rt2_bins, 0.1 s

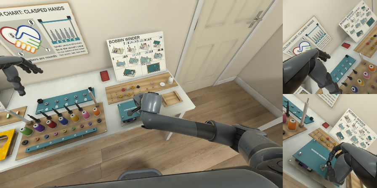R 463 -24 90, 0 0 -100, 97 24 0, 7, tips 17 29 108, 25 60 109, 6 44 65, -13 41 59. L 479 400 324, 0 1 -100, -100 -1 0, 96, tips 17 13 122, 29 -106 123, 6 -107 125, -18 -107 121. Base. Head -5 52. Camera 125 -6 646, 61 -5 -79, -9 -100 0

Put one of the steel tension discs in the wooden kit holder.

0 138 126 133 128 128 128 255 128 128 128 128 128 128 128 128 128 128 128 128 128 128 128 128 128 128 0 128 128 128 128 128 128 128 128 128 128 128 128 128 128 128 128 128
